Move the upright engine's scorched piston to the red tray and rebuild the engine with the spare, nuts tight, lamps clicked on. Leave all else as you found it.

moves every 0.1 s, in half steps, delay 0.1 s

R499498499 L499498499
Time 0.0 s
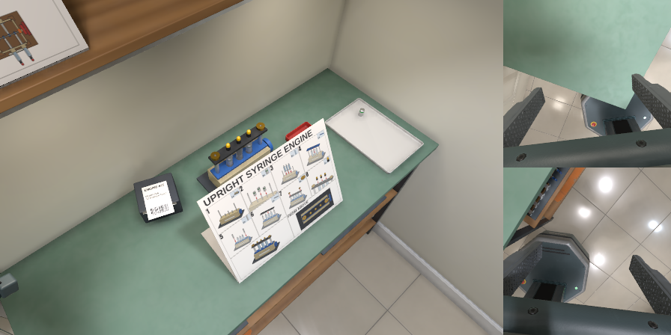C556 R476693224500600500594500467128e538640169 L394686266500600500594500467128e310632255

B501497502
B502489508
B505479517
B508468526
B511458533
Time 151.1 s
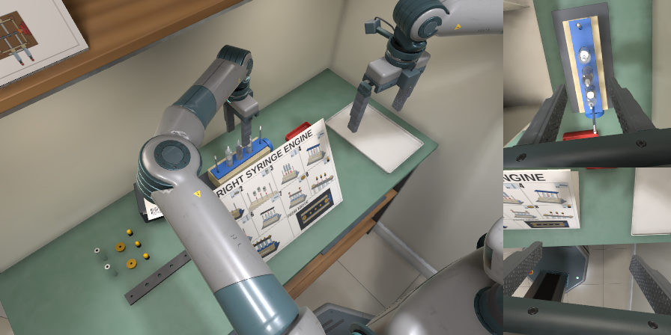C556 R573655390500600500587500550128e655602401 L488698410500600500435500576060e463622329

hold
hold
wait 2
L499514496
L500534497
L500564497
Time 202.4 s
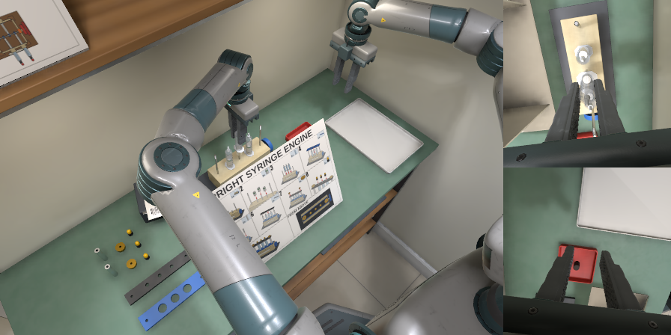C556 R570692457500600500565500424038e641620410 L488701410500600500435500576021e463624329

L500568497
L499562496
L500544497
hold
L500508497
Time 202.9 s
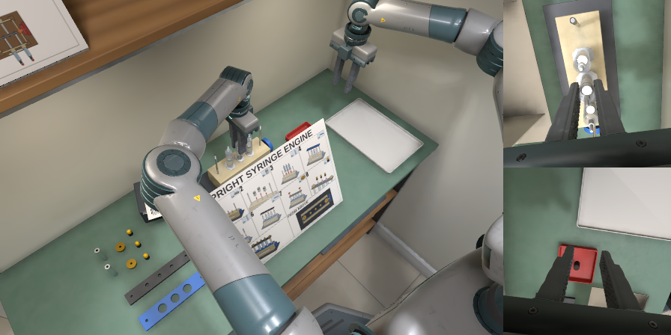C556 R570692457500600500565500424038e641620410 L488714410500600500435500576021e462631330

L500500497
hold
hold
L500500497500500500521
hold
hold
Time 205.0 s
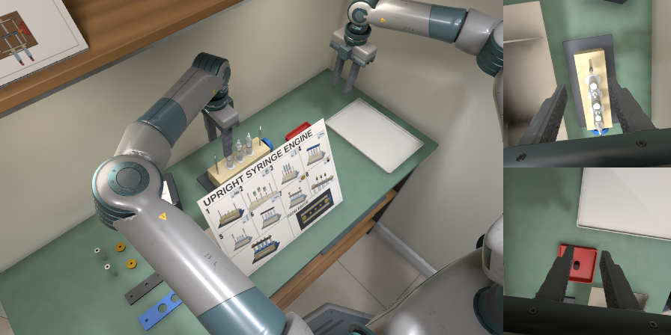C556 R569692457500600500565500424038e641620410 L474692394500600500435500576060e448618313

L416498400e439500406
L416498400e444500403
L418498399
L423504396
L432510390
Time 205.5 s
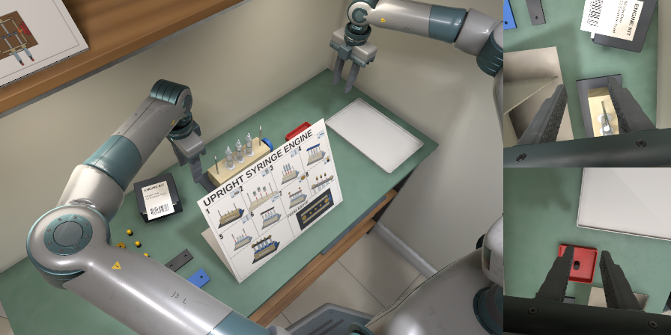C556 R569692457500600500565500424038e641620410 L453692371500600501435500576060e431618285

L444520386
L457528381
L473538380e471522393
L487544380e477528398
L498550383e481532400
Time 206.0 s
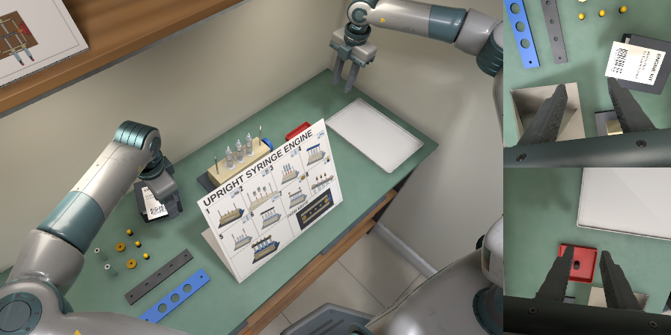C556 R569692457500600500565500424038e641620410 L443698346500600500435500576060e424623260

L505554384e485538401
L511558384
L512558385
L512554388
L509558400
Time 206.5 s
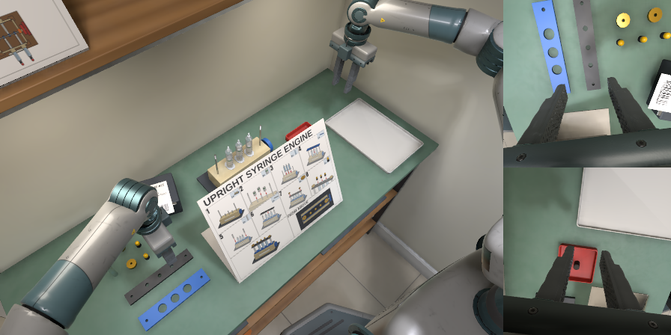C556 R569692457500600500565500424038e641620410 L444711321500600500435500576060e422632237

L510564417
L507576442
L506588466e500526489
L503586486e497520511
L503570497e496514521
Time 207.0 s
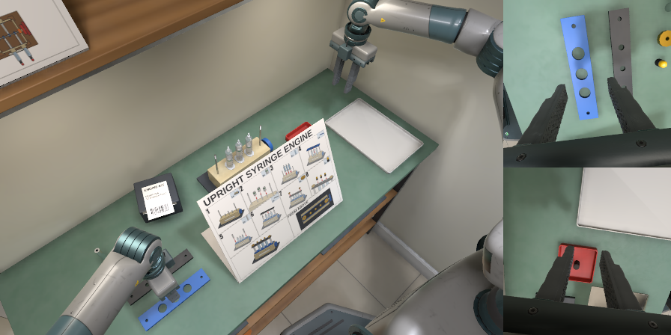C556 R569691456500600500565500424038e641620410 L445725307500600500435500576060e422639227

L504546499
hold
L501506499
hold
hold
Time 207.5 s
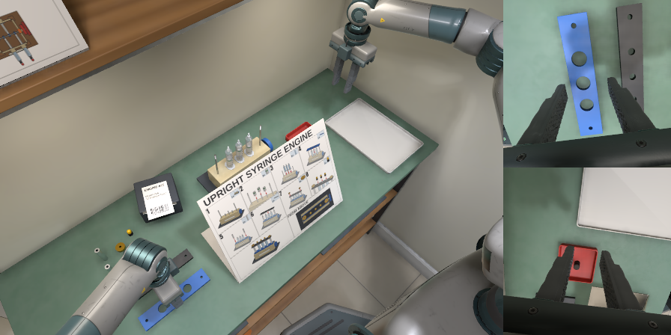C556 R569691457500600500565500424038e641620410 L445735306500600500435500576060e422641229

L501498499
hold
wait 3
L504498501
hold
hold
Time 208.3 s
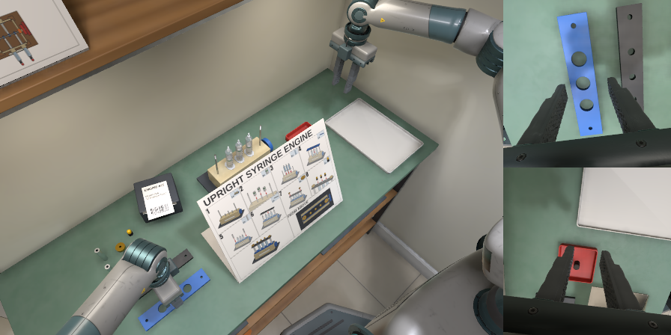C556 R569691457500600500565500424038e641620410 L445735306500600500435500576060e422641229

hold
hold
L506512494
L508526489
L508538489
L506538491
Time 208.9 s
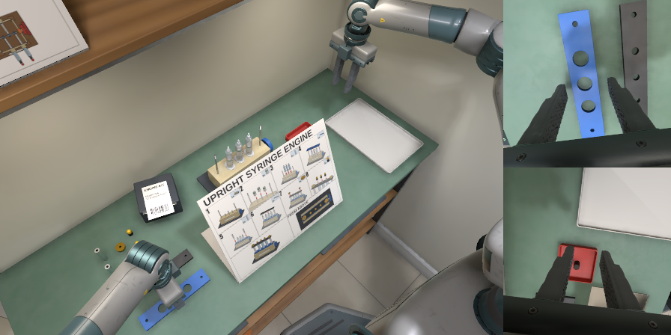C556 R569692457500600500565500424038e641620410 L446739305500600500435500576060e422643229

L503526497
L501512499
L501502499501500501500
L504500499501500501475
hold
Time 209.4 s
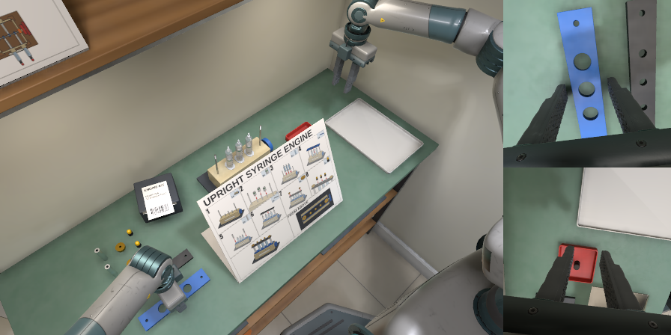C556 R569692457500600500565500424038e641620410 L446743305500600500435500576048e422644230

L501498499
hold
hold
L501498499500500500492
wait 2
L503480500
L503458500
L501424499
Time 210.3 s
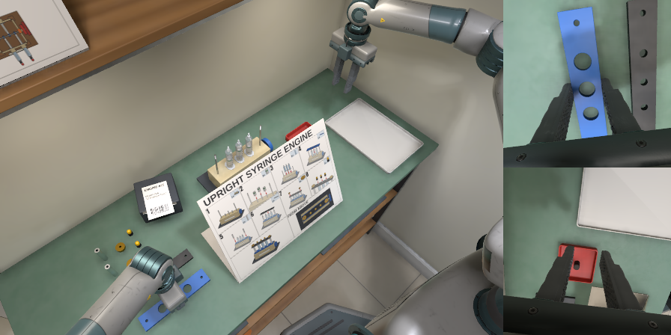C556 R569692457500600500565500424038e641620410 L446741305500600500435500576041e422643229

L501396499e504468479
L501378499e506464486
L501376501e504464490
L497394508e501470501
L490414521e499470518
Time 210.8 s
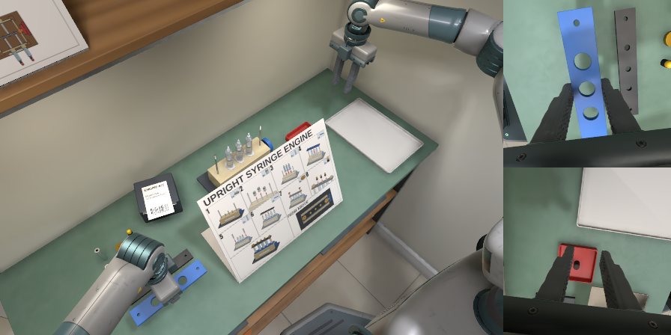C556 R569691457500600500565500424038e641620410 L446719305500600501435499576041e423637224

L475438545e495470545
L459452567e493468566
L447458588
L440460601
L437458606
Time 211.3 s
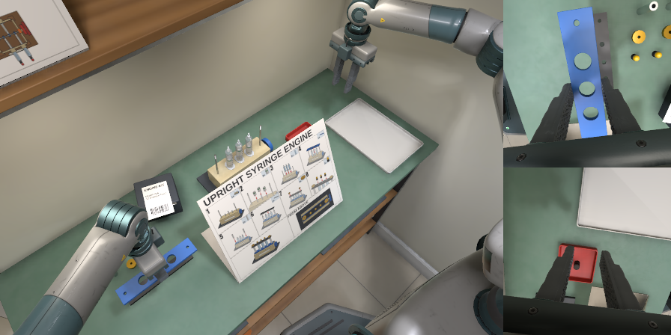C556 R569692457500600500565500424038e641620410 L438706318501600500435501576041e422630237

L437458609e503466605
L437456609
L440456612
L455460616
L475466622
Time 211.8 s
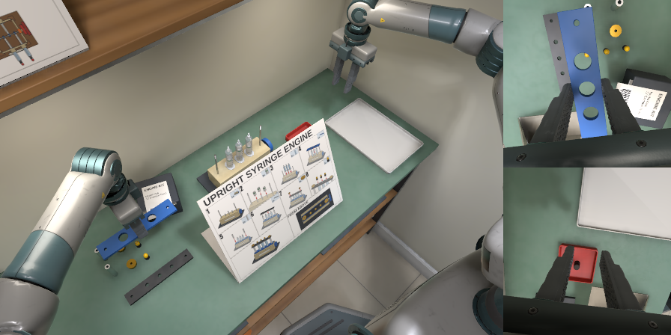C556 R569691457500600500565500424038e641620410 L424697342501600499435501576041e423624260

L510472623
L543480619e536486626
L574490607e539486612
L592498594e540488602
L605504582
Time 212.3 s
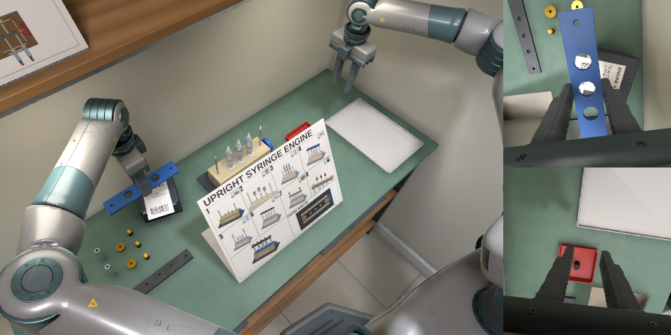C556 R569692457500600500565500424038e641620410 L430693368500600500435500576041e431620285

L611506579
L612506577
L612506577
L611506576
L611506576e565500593
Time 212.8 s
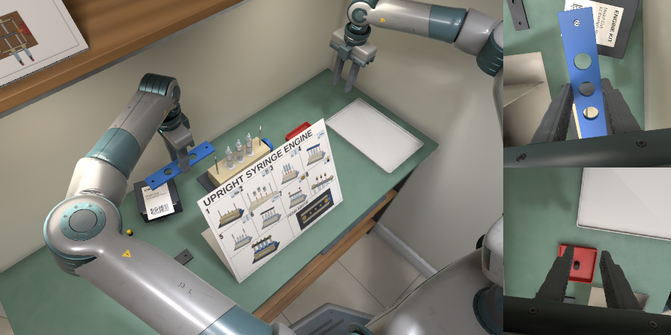C556 R569692457500600500565500424038e641620410 L451695384500600500435500576041e438620300

L611506576
L611504576
L609506574
L604506572
R500498497 L584504558
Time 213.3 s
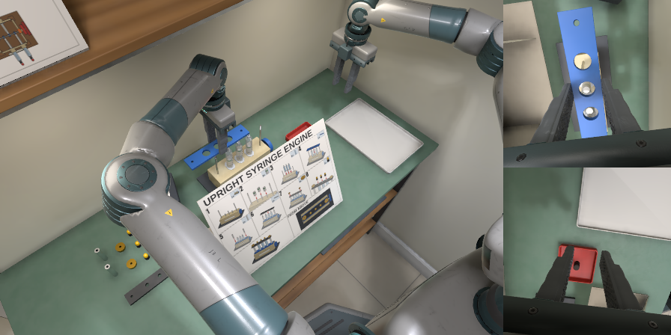C556 R570692457500600500565500424038e641620410 L478696403500600499435500576041e457621323

L560502539
L531500520
hold
L503498500
hold
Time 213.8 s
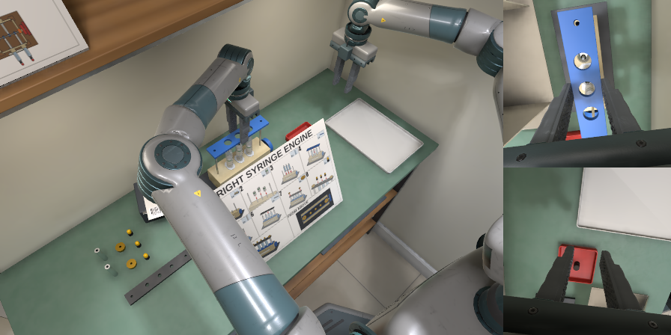C556 R570692457500600500565500424038e641620410 L488697410500600500435500576041e463622329

hold
hold
hold
hold
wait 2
L497498494
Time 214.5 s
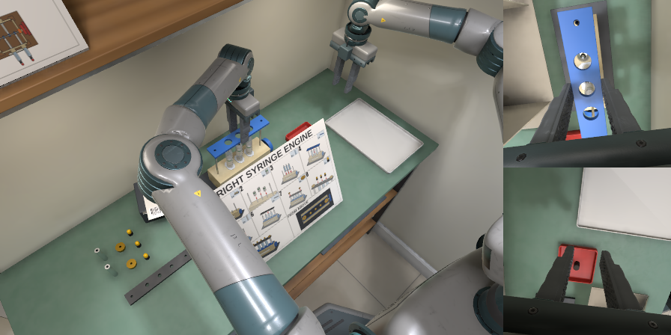C556 R570692457500600500565500424038e641620410 L488697411500600500435500576041e463622329

hold
L496498496
hold
hold
hold
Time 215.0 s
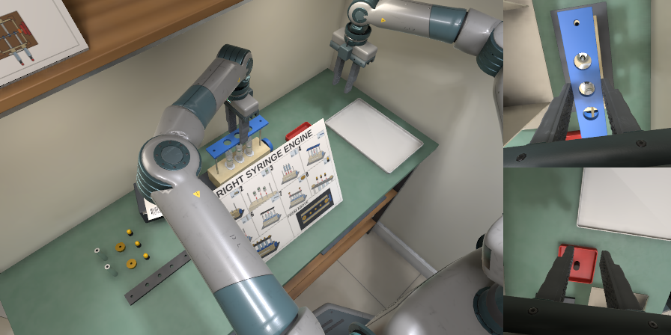C556 R570692457500600500565500424038e641620410 L488697410500600500435500576041e463622328

L501506496500498500500
L500514494
L500516494
L499514496
L500512497
L500512497
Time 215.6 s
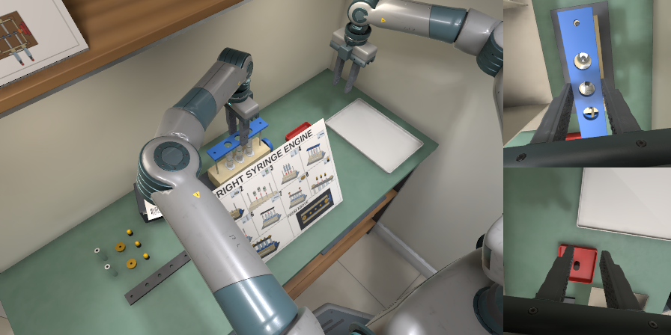C556 R570692457500600500565500424038e641620410 L488700410500600500434500575041e463623329

L500508497
hold
hold
hold
L499514496
L500534497
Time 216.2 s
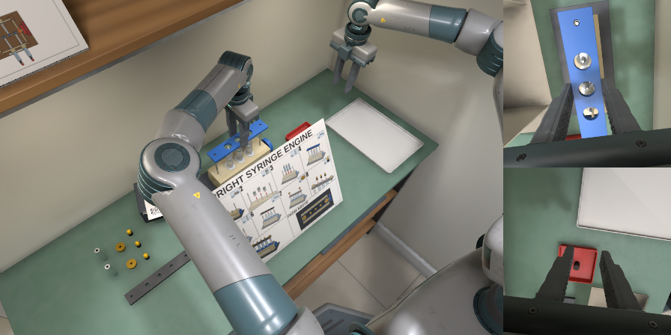C556 R570692457500600500565500424038e641620410 L488702410500600500434500575041e463624329

L500562497
L500580497
L499590496
L500586497e506548511
L500568497
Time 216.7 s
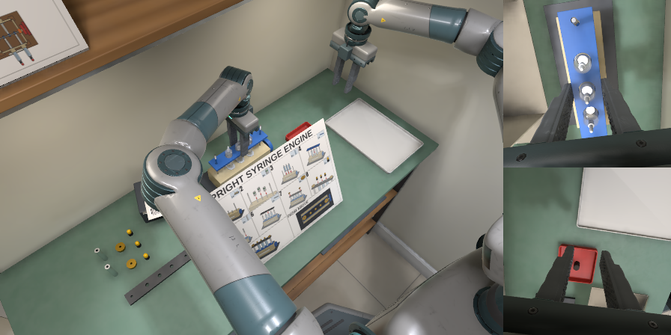C556 R570692457500600500565500424038e641620410 L488715410500600500434500575041e462632330

L500546497
L500522497
hold
hold
L499500496500500500519
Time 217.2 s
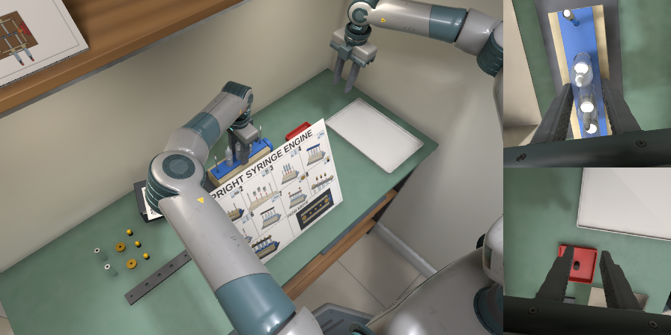C556 R570692457500600500565500424038e641620410 L488725410500600500434500575041e463636331

hold
hold
hold
L500496497
L500482497
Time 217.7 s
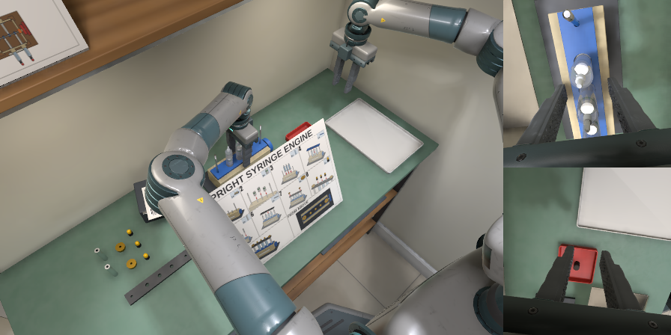C556 R570692457500600500565500424038e641620410 L488725410500600500434500575060e463637331

L500464497
L500430497
L500402497
L500380497
L499378496
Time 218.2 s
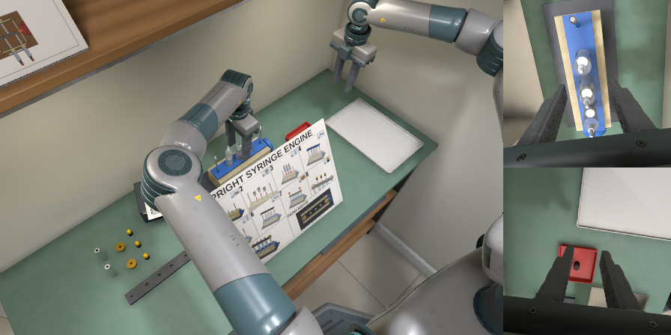C556 R570692457500600500565500424038e641620410 L488713410500600500434500575060e462631330

L496392493
L490414487500500500472
L476446476
L456470462
L433488445
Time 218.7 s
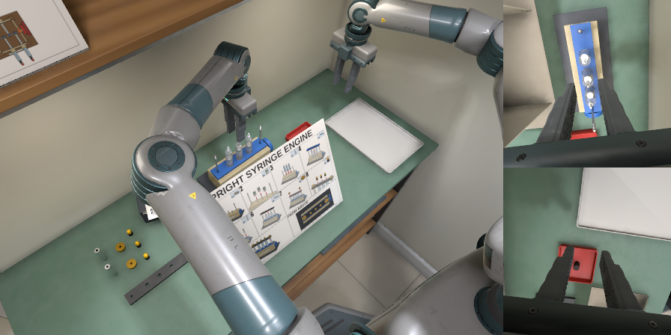C556 R570692457500600500565500424038e641620410 L484693407500600500434499575032e459619325

L415496430e436496437
L405502420e430498425
L401502416e432500421
L401506416e436506422
L401508416
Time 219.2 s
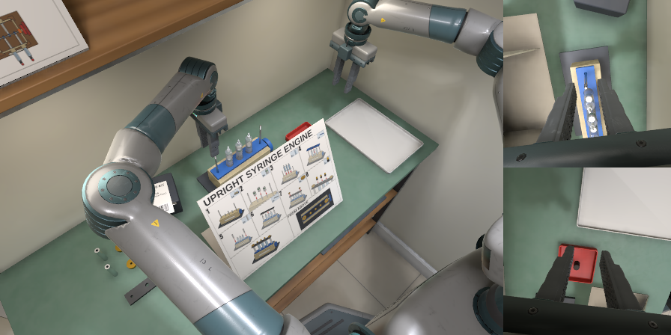C556 R569692457500600500565500424038e641620410 L466694393500600501434499575032e447618311

L402514417
L402520417
L402526417
L403530418
L403532418e463524427
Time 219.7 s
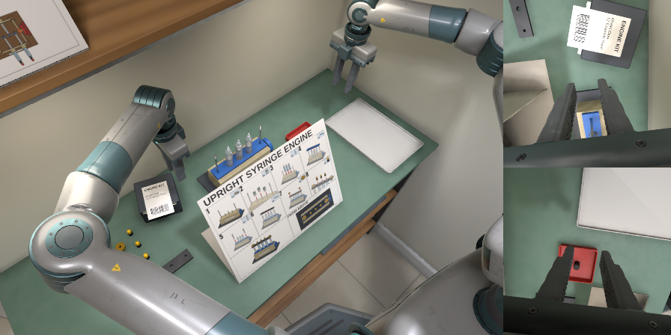C556 R569692457500600500565500424038e641620410 L444698375500600501434499575032e434621292

L405534420e467524428
L405532420e471522432
L405532420
L403532421
L403532421
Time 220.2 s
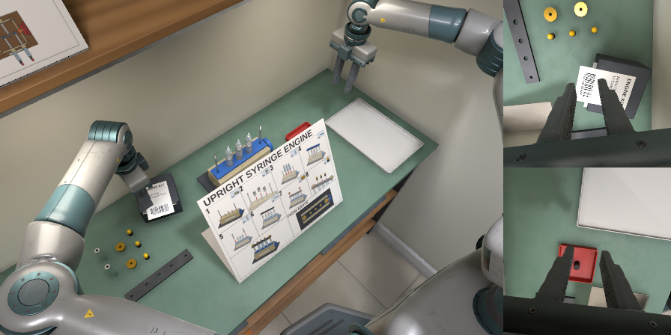C556 R569692457500600500565500424038e641620410 L423705358500600500434500575032e426626274

L405532420
L405532420
L406532421
L411530425500502500500e493520456
L425534437e494520472
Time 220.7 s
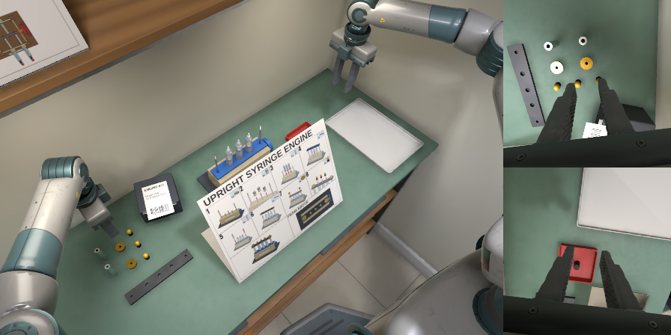C556 R569692457500600500565500424038e641620410 L400714339500600501435500576032e422633257

L442540448e496520482
L465542468499500501500
L482540482
L494526494
hold
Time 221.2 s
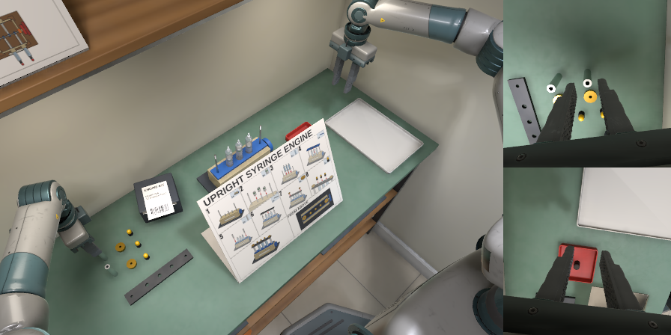C556 R569692457500600500565500424038e641620410 L391722332501600500435500576032e421636254

hold
hold
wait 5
L506496500
hold
hold
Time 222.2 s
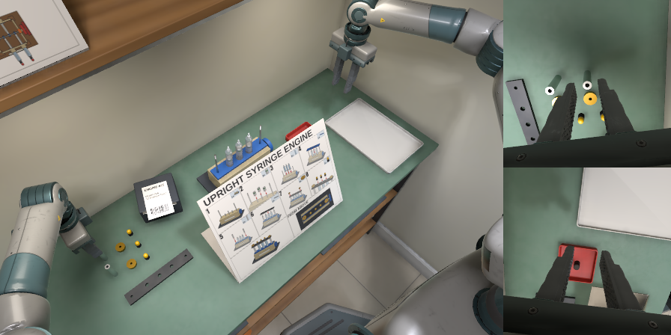C556 R569692457500600500565500424038e641620410 L392723332500600500435500576032e421637254

hold
L503510500
L503528500
L503554500
L501572499
L501570499
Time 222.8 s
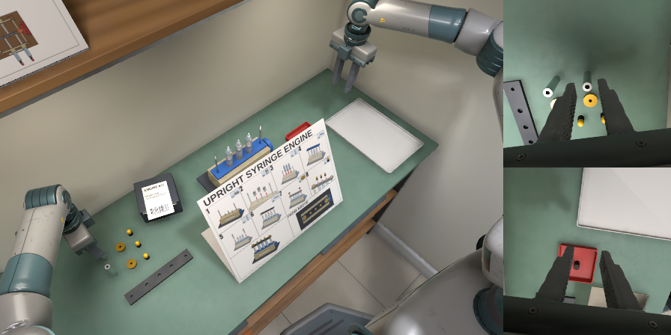C556 R569692457500600500565500424038e641620410 L392729333500600500435500576032e421641256

L501554499
L503528500
L504510499
hold
L503498497501500501475
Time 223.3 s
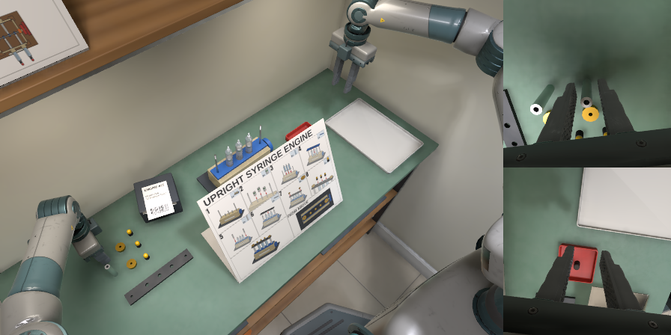C556 R569692457500600500565500424038e641620410 L392738333500600500435500576032e421644257

hold
hold
hold
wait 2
L501480499
L503462500
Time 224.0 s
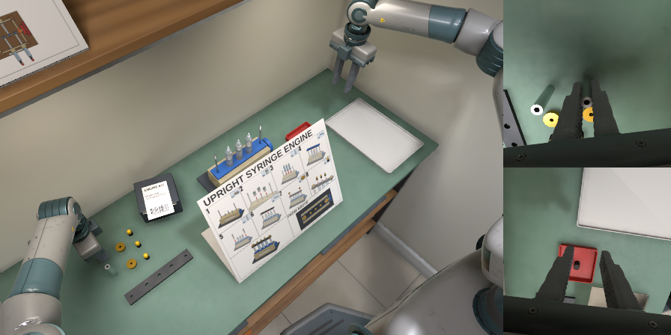C556 R569692457500600500565500424038e641620410 L392738333500600500435500576013e421644256

L510442507e501472507
L521430518
L540426537
L555426552499500499500
L568426565
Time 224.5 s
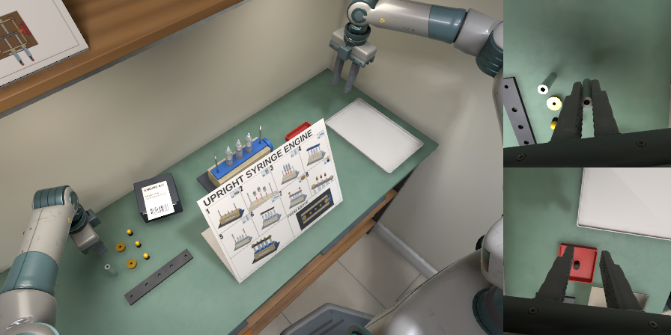C556 R569691457500600500565500424038e641620410 L395727335499600501435499576013e421638256

L575424572
L580422573
L581422575
L581422575e522460572
L581424575e526458576
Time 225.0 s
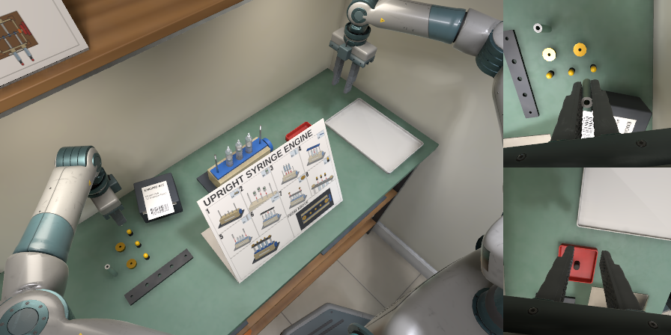C556 R569692457500600500565500424038e641620410 L410711351500600500435500576013e423631267

L582428576e530456578
L587434577e533464580
L591444579
L597452579
L599462576
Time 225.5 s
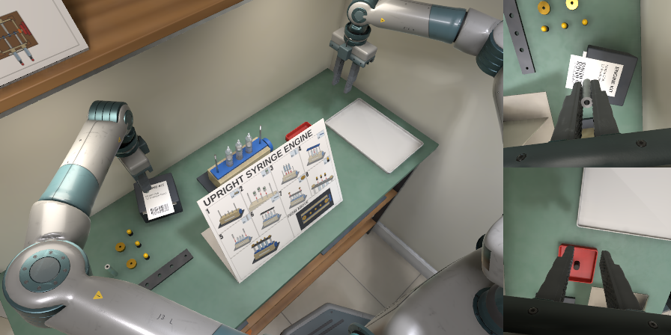C556 R569692457500600500565500424038e641620410 L430695370500600500435500576013e431621286

L604470577
L606480577
L608488576e557490590
L608492576e563488587
L608492576e567494589
